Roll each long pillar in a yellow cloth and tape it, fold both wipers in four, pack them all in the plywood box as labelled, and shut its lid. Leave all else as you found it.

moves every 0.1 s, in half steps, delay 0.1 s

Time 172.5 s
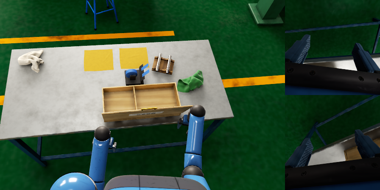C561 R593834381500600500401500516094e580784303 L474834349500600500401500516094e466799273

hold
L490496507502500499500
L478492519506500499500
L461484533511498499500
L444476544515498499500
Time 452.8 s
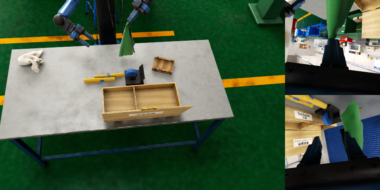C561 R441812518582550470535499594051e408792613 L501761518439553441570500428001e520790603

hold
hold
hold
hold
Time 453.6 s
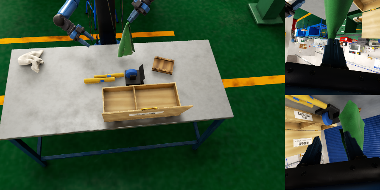C561 R441812518582550470535499594051e408792613 L501761518439553441570500428001e520790603

hold
hold
hold
hold
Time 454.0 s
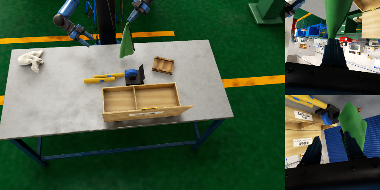C561 R441812518582550470535499594051e408792613 L501761518439553441570500428001e520790603

hold
hold
hold
hold
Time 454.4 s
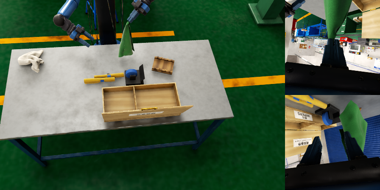C561 R441812518582550470535499594051e408792613 L501761518439553441570500428001e520790603

hold
hold
hold
hold
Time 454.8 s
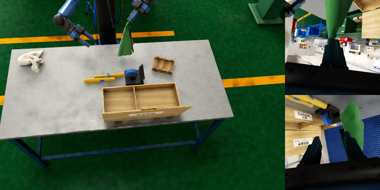C561 R441812518582550470535499594051e408792613 L501761518439553441570500428001e520790603

hold
hold
hold
hold
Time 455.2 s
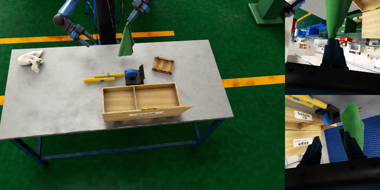C561 R441812518582550470535499594051e408792613 L501761518439553441570500428001e520790603

hold
hold
hold
hold
